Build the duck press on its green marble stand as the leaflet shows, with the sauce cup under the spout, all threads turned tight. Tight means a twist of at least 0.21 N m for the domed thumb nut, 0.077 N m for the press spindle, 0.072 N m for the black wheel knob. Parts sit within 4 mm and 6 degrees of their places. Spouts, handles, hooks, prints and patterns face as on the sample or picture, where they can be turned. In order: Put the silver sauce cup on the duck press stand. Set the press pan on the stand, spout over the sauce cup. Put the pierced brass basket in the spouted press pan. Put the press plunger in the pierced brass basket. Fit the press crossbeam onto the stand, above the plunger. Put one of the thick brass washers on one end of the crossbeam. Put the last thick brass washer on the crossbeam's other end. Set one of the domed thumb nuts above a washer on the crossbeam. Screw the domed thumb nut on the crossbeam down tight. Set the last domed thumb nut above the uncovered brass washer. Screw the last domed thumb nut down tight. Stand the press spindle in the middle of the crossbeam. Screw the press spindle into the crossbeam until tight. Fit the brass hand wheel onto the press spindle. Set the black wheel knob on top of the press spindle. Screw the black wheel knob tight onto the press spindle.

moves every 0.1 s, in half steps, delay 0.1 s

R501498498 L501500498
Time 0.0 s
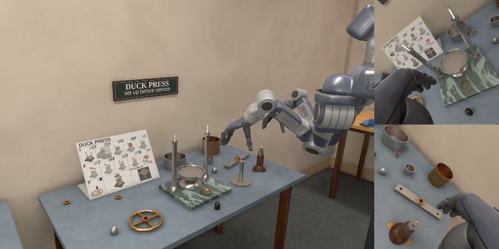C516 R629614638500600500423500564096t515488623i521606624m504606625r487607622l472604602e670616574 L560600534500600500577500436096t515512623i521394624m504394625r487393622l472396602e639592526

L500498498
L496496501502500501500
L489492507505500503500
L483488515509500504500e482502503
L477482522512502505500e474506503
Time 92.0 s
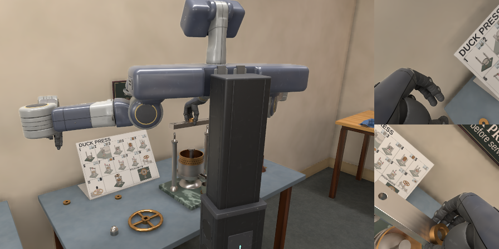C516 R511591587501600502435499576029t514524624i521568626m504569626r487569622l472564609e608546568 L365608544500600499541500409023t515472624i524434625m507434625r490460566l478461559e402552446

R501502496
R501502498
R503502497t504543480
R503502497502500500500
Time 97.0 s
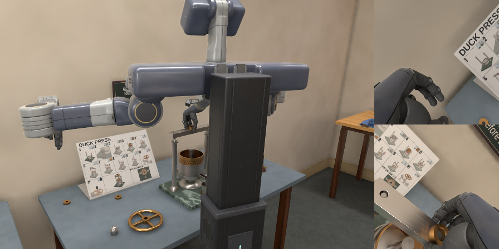C516 R511601587506600507433499575029t516524624i521568626m504568626r487568622l472564609e605549569 L365608544500600499541500409023t515472624i524434625m507434625r490460566l478461559e402552446

R501500498e496502501
R503504497e496502501
R501500498e496504501
R501500498e496504501
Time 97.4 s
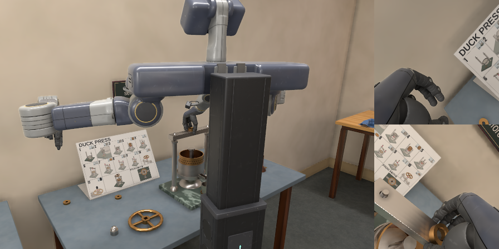C516 R511603588506600507433499575029t516524624i521568626m504568626r487568622l472564609e605551569 L365608544500600499541500409023t515472624i524434625m507434625r490460566l478461559e402551446

R501502496e500500502
R503504497e496500501
R503500497e498500500
R501496498e496502501
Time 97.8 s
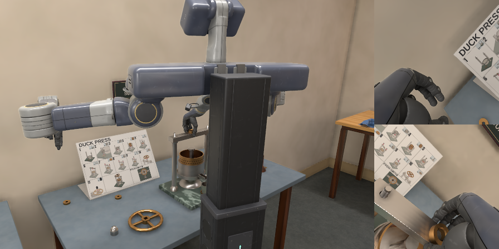C516 R511605587506600507433499574029t516524624i521568626m504568626r487568622l472564609e605552569 L365608544500600499541500409023t515472624i524434625m507434625r490460566l478461559e402552446

Re496502501
hold
hold
R503494497t501540484i499477492m500487494
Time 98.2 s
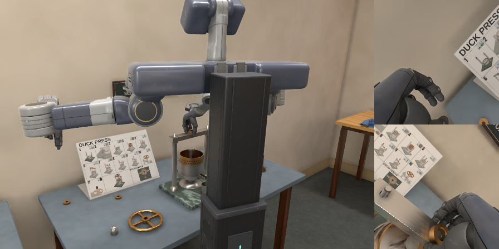C516 R511605587506600507433499574029t516524624i521568626m504568626r487568622l472564609e605553569 L365608544500600499541500409023t515472624i524434625m507434625r490460566l478461559e402551446

R503500497t500519495i500489497m500494498r500497499
R503498497t500499500i500501500m500501500r500501500
Rt500498500i500502500m500502500r500502500l500502500
R503496497t500497500i500503500m500503500r500503500l500504500
R503494497t500497500i500503500m500503500r500504500l500505500
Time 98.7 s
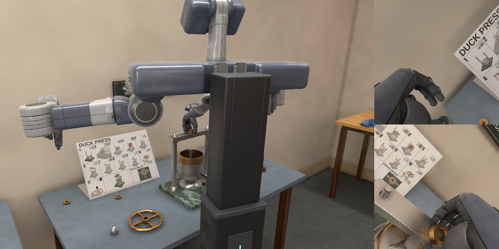C516 R511605587506600507433499575034t516521625i521571626m504571626r487570622l472565609e605553569 L365608543500600500541500409023t515472624i524434625m507434625r490460566l478461559e402551446

R503486497t500492500i500508500m500508500r500509500l500513500e499486502
R504478499t500490500i500510500m500510500r500511500l500513500
R502464500t499493499i500507499m500507499r500508500l501511500
R504454499l501507500
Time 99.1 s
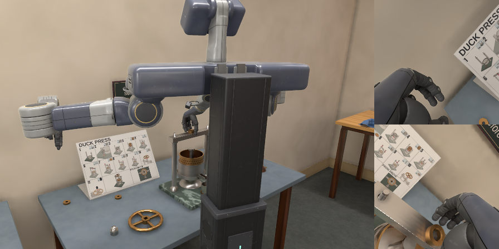C516 R511601587506600507433499575052t516513625i521580626m504580626r487580622l472579610e605551569 L365608543500600500541500409023t515472624i524434625m507434625r490460566l478461559e402552446

R503456497t499500500
R501466498t500501500
R502480500
Re500490500
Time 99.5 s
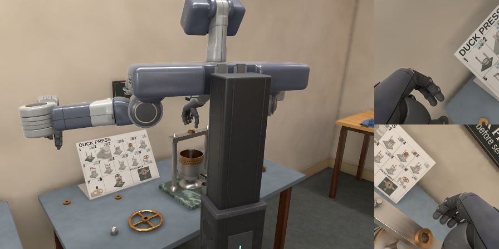C516 R511593587506600507433499575054t515512624i521581625m504581625r487582622l473584610e605546569 L365608543500600500541500409023t515472624i524434625m507434625r490460566l478461559e402551446

hold
hold
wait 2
Lt500501501i500498501m500501500
Lt500509502i499488502m499507496
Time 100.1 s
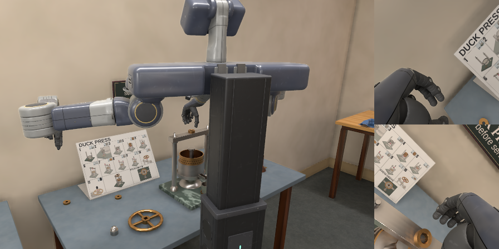C516 R511593587506600507433499575053t515512624i521581625m504581625r487582622l473584610e605545569 L365608543500600500541500409023t515472624i524434625m507434625r490460566l478461559e402551446

Lt500523502i497474502m498519478
Lt500533500i495467499m499520461
Lt501531497i493473496m498513461
hold
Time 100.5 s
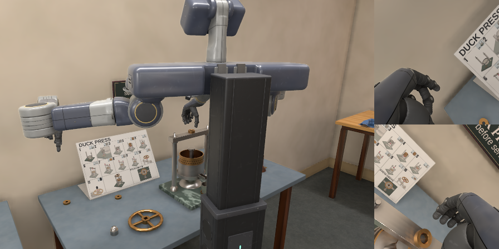C516 R511593587506600507433499575053t515512624i521581625m504581625r487582622l473584610e605545569 L365608543500600500541500409047t515493627i522410628m505453603r490460566l478461559e402551446

Lt500508498m501500488
Lm501500494
Li499498499m501500496
R509490502500502500500 L502510500500498500500t500492501i499508501
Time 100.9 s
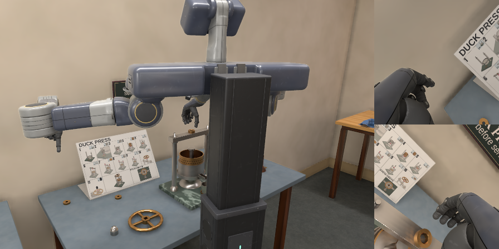C516 R511593587506600507433499575053t515512624i521581625m504581625r487582622l473584610e605545569 L365608543500600500541500409071t515512623i516396624m506456576r490460566l478461559e402551446

R519476512499506502500 L502530500500496500500t500489501i499512501
R536470526499512502500 L504554501500492500500t500486500i500511500
R555474544499514502500 L504578501500490500500t500488496e502534510
R570484556497512503500 L504596501500488502500t500488489i500508489e503538514
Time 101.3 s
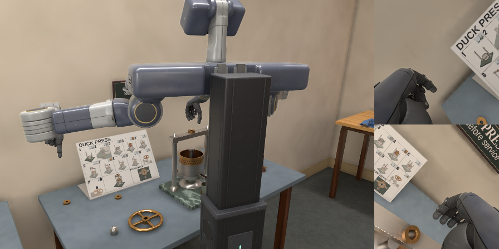C516 R516588592505600506438499579053t515512624i521581625m504581625r487582622l473584610e608544568 L365617544500600499545499411051t515499624i515410626m506457575r490460566l478461559e402555447

R581496560499512504500 L505604503500488502500t501488484i501512482e506548517
R589502558499512504500 L505606503500488500500t500493488i501510484e508554523
R592504553499512502500 L504606501502488500500t500495492i500502492e510556524
R592504553499512502500 L504606501502486501500t499498499i499500501e515558527
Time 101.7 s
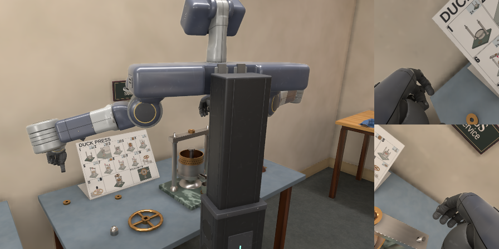C516 R534587605503600504446498584054t515512624i521581625m504581625r487582622l473584610e621546559 L366641544500600499553499415031t516485609i516422608m506457575r490460566l478461559e403565450

R592502551499512502500 L504608501500486502500t500492498i500506500m500500497r500499498l501499499e519560532
R592502551499512502500 L504600501500488502500t500499501i500502499m500500499r500500501l501500500e519556534
R592504553499512502500 L502586501500490500500t500495500i501507497m500500498r500500499l500500499e519548534
R592504553498512500500 L502566500500494500500t500503499i500497499m500500502r500500501l500500501e516536529
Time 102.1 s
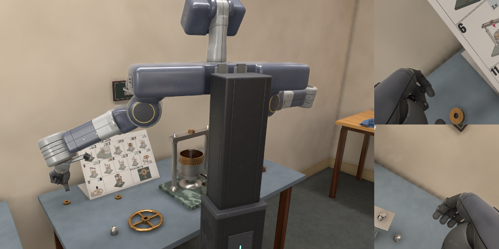C516 R552588616502600502453499588054t515512624i521581625m504581625r487582622l473584610e630549550 L366661545500600500560500420024t516480607i516426609m506457573r490460565l479461559e407578457

R592504551498512500500 L502546500
R586506546499510502500e511508485 L501526498500498502500
R574508539499510502500e504506493 Li500499500
R555510529500508500500e500510498 L500498498
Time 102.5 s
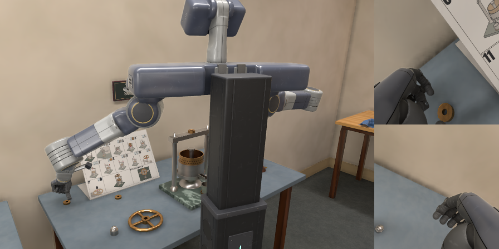C516 R573590629500600500461500592054t515512624i521581625m504581625r487582622l473584610e633551545 L367673545500600500563500422028t516483606i516423607m506457575r490460566l479461559e409584461

R534516518500506500500e498512500
R517516508e500504500
R504508501e499502502
L500498498
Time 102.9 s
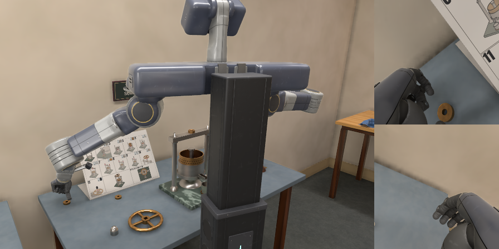C516 R580593633500600500465500594054t515512624i521581625m504581625r487582622l473584610e634553545 L366673545500600500563500422028t516483606i516423607m506457575r490460566l479461559e409584461

hold
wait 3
R500498498
hold
R500498498
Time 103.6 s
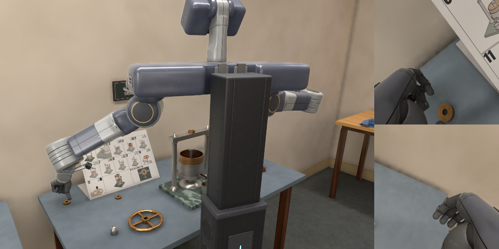C516 R579593633500600500465500594054t515512624i521581625m504581625r487582622l473584610e634553545 L366673545500600500563500422028t516483606i516423607m506457575r490460566l479461559e409584461

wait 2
L500510498
L500524498
L500532500
L500534500
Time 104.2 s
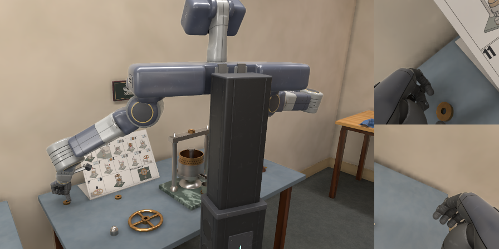C516 R579593633500600500465500594054t515512624i521581625m504581625r487582622l473584610e634553545 L366675545500600500563500422028t516483606i516423607m506457575r490460566l479461559e410585463

L501526498
L501518498
hold
hold
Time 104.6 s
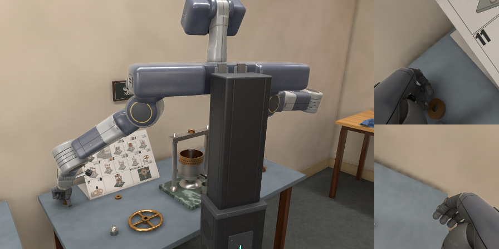C516 R579593633500600500465500594054t515512624i521581625m504581625r487582622l473584610e634553545 L366682545500600500563500422028t516483606i516423607m506457575r490460566l479461559e412588466

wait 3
L502498500
hold
hold
L501498498
hold
Lt501496500i500504500
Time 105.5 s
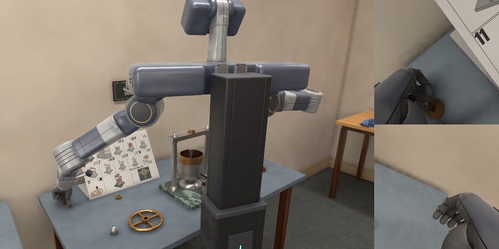C516 R579593633500600500465500594054t515512624i521581625m504581625r487582622l473584610e634553545 L366682545500600500563500422028t516483606i516423607m506457575r490460566l479461559e412588466

Lt501495500i500505500
hold
Lt500497500i500505500
Li500505500
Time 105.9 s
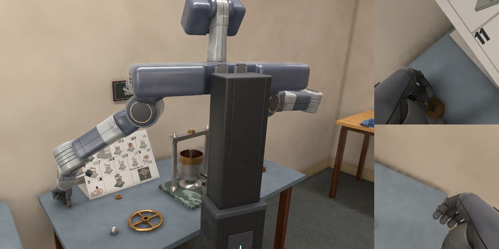C516 R579593633500600500465500594054t515512624i521581625m504581625r487582622l473584610e634553545 L366682545500600500563500422021t517478606i517428607m506457575r490460566l479461559e412588466

Lt500499500
Lt500504500i501505500
Li501505500
L501500498i501505500
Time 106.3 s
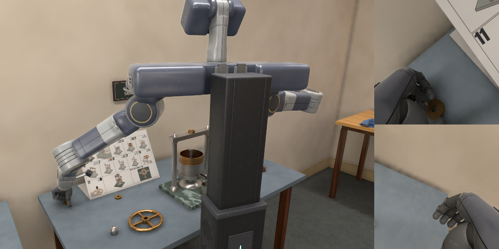C516 R579593633500600500465500594054t515512624i521581625m504581625r487582622l473584610e634553545 L366682545500600500563500422019t516479606i517433608m506457575r490460566l479461559e412588466

L501502498i500505500
Li500502500
L502502500t500497499i500501499m500500499
L501504498t500496499i500502499m500500497r500500497l500500497
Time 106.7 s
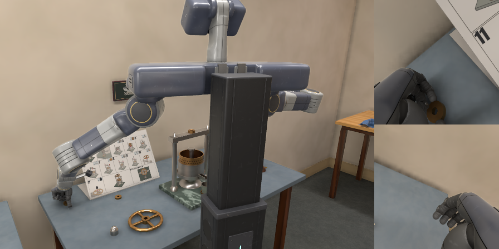C516 R579593633500600500465500594054t515512624i521581625m504581625r487582622l473584610e634553545 L366682545500600500563500422019t516481607i518437608m506457575r490460566l479461559e412588466

L501504498t500496499
L501504498i500504499m500500497r500500497
Lt500497499m500500497r500500497l501499498
Lm500500497l501499498
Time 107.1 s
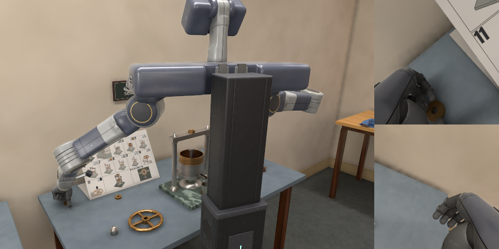C516 R580593633500600500465500594054t515512624i521581625m504581625r487582622l473584610e633553545 L366682545500600500563500422018t517479606i518436607m506457571r490460563l479461557e412589467

Lm500500497r500500497l501499498
Lm500500497r500500497l500500498
hold
Lm500500497r500499498l500499498
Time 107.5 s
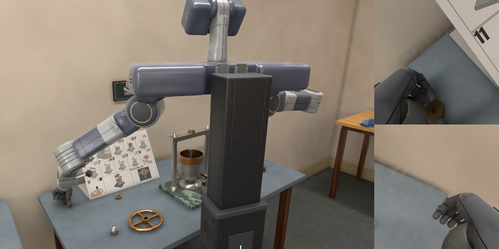C516 R580593633500600500465500594054t515512624i521581625m504581625r487582622l473584610e633553545 L366682545500600500563500422017t517479607i518436607m506457567r490460559l479460554e412589467

L500496498
L500480498
L504462499500502500500t500499499i501504498m500499499r499499499
L521450493500510500500t499500499m500499501r499499500l500500501
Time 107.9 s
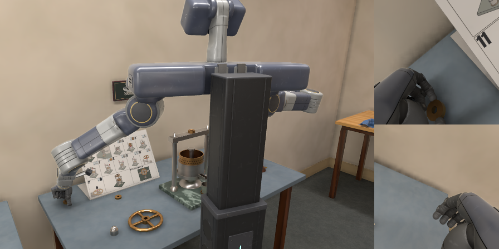C516 R579593633500600500465500594054t515512624i521581625m504581625r487582622l473584610e633553545 L366680545500600500563500422017t517478607i517436608m506457565r490459558l479459552e412588466

L540444488502520500500m500500502r500500501l500501502
L563438496502522500500r500500502e488472452
L583438508500520498500t500498500
L589438516500520498500i500504499
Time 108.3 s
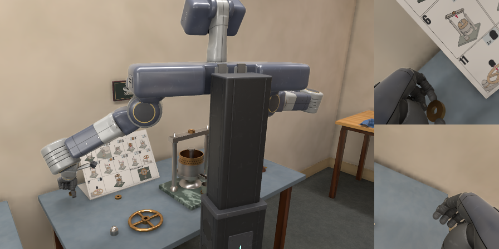C516 R579593633500600500465500594054t515512624i521581625m504581625r487582622l473584610e634553545 L374669544500600501553501415018t516479606i518436608m506456566r490458559l478459554e409583455

L589438518500518500500t500497499i501505498m500499499r500500499l500500499
L587436517500518500500r500499498e493482489
L587436517500518498500i501505498l500499498e489478499
L589436516500518498500m500500499e489480505
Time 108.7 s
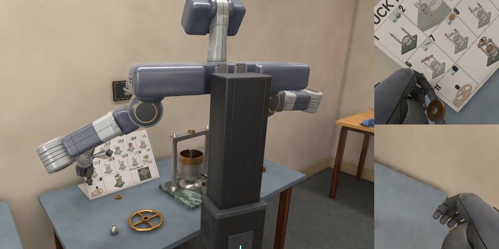C516 R579593633500600500465500594054t515512624i521581625m504581625r487582622l473584610e633553545 L396654549500600500539500408018t517478607i518436608m506455566r490458558l478460553e409580450

L589436516500518500500e488482511
L587436517500518500500e488482518
L587436517500518498500e488482524
L587438517500518498500e488480532
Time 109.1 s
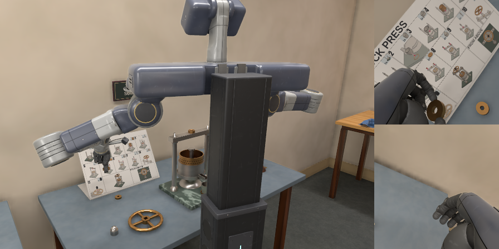C516 R579593633500600500465500594054t515512624i521581625m504581625r487582622l473584610e634553545 L415639554500600500526500403018t517478607i518436608m506455565r490457558l478459552e407576451

L586438515500518500500e487480538
L586438515500518500500e489482546
L587436517500518498500e489478554
L587436517500518498500e491476560
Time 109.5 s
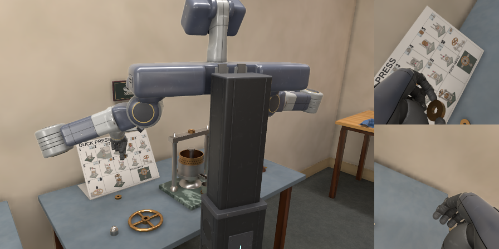C516 R579593633500600500465500594054t515512624i521581625m504581625r487582622l473584610e633553545 L435626558500600500512500401018t517478607i518436608m506455565r490457558l478459552e404572459

L587438517500518500500e494476566
L586438515500518500500e498472573
L586436515500518500500e503470578
L586436515502518500500e510470580
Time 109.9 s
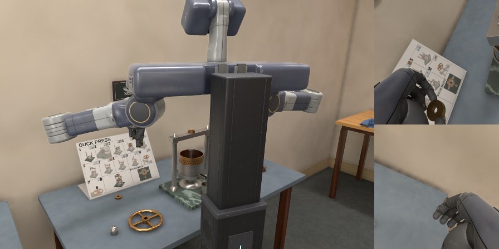C516 R580593633500600500465500594054t515512624i521581625m504581625r487582622l473584610e634553545 L454612562500600500498500400018t517478607i518436608m506455565r490457558l478459552e402566473

L587436517501518498500e514468579
L586438515500518498500e524464585
L585438515500518500500e533462587
L589442516500518500500e536464584
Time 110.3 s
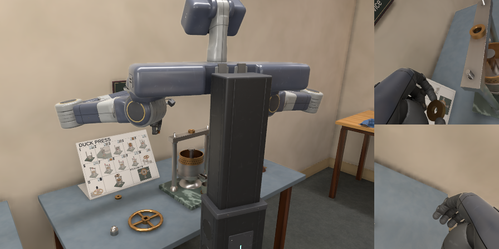C516 R580593633500600500465500594054t515512624i521581625m504581625r487582622l473584610e634553545 L471600566500600500486500401018t517478607i518436608m506455565r490457558l478459552e405558491

L587452517500516500500e541468578
L565490510502512500500
L538530505502508500500
L516542500500504498500
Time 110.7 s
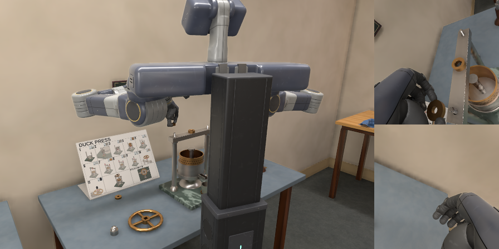C516 R580593633500600500465500594054t515512624i521581625m504581625r487582622l473584610e634553545 L489591570500600500474500403018t517478607i518436608m506455565r490457558l478459552e413553508

L503534497500502498500
L497518497
hold
hold
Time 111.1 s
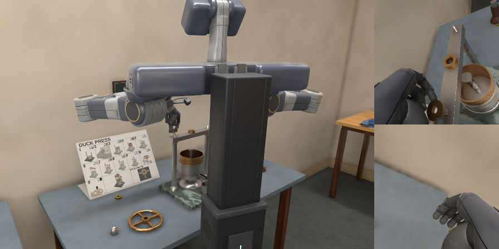C516 R579593633500600500465500594054t515512624i521581625m504581625r487582622l473584610e634553545 L491599571500600500472500404018t517478607i518436608m506455565r490457558l478459552e414557508

hold
hold
L497500497
hold
L497498497
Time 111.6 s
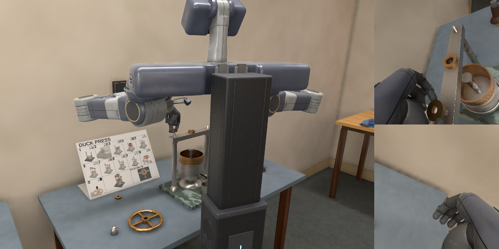C516 R580593633500600500465500594054t515512624i521581625m504581625r487582622l473584610e634553545 L491599571500600500472500404018t517478607i518436608m506455565r490457558l478459552e414557508

hold
hold
hold
L499502496
L500506498502500501500
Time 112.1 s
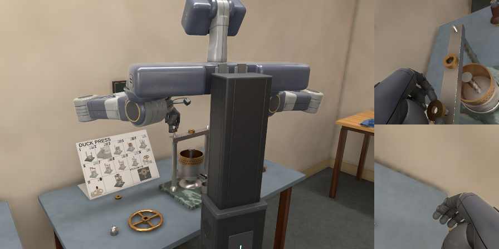C516 R580593633500600500465500594054t515512624i521581625m504581625r487582622l473584610e634553545 L491599571500600500472500404018t517478607i518436608m506455565r490457558l478459552e414557508

L502508500504500501500
L504508499504500501500
L501510498
L500510498
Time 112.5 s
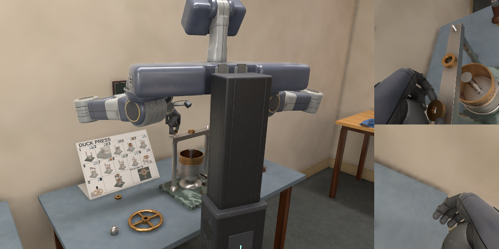C516 R580593633500600500465500594054t515512624i521581625m504581625r487582622l473584610e634553545 L492601571499600502472502404018t517478607i518436608m506455565r490457558l478459552e414558508

L497510497e500500498
L497510497
L500510498
L500510498
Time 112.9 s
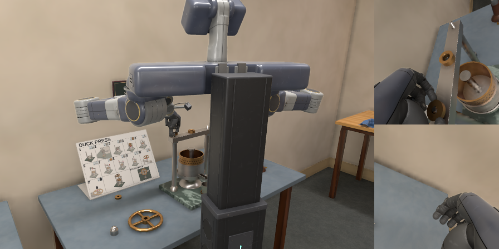C516 R580593633500600500465500594054t515512624i521581625m504581625r487582622l473584610e634553545 L492603571499600502472502404018t517478607i518436608m506455565r490457558l478459552e414559508

L499510496
L499510496
L499506496
hold
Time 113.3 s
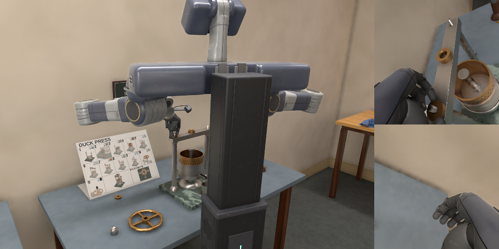C516 R580593633500600500465500594054t515512624i521581625m504581625r487582622l473584610e634553545 L492606571499600502473502404018t517478607i518436608m506455565r490457558l478459552e415561507

Lt499499499
hold
Lt499498499
Lt499499500i500503499
Lt500499500i500500501
L498498499t500502500i500498500
L498496499t500503500i500497500
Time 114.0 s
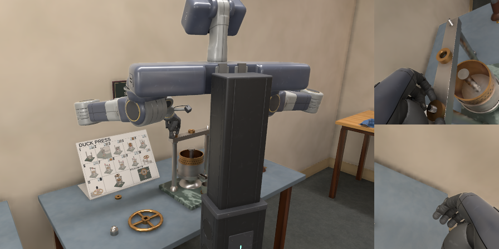C516 R580593633500600500465500594054t515512624i521581625m504581625r487582622l473584610e634553545 L492606571499600502473502404018t516478607i518436608m506455565r490457558l478459552e415561507

Lt499504500i500496500
L500496498t499507503i499489499m500501502r500500502l500500502
L499488496t500504501m500501505r500500503l500501504
L499476496t501500499i499493499m500500506r500502506
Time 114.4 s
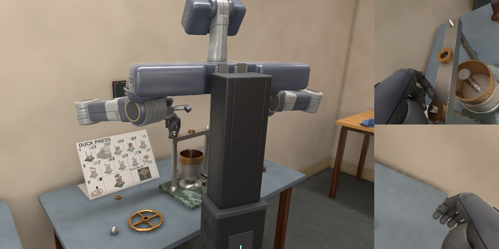C516 R580593633500600500465500594054t515512624i521581625m504581625r487582622l473584610e634553545 L491605571499600502473502404028t515484608i517427608m506456566r490458559l478459553e415561508

L499464496m500500506l501502503
L499456496t500498499m500500504r500500502l501501503e502474508
L499464496m500500503r500500502l501501503e500472506
L500482498r500500502e501486504
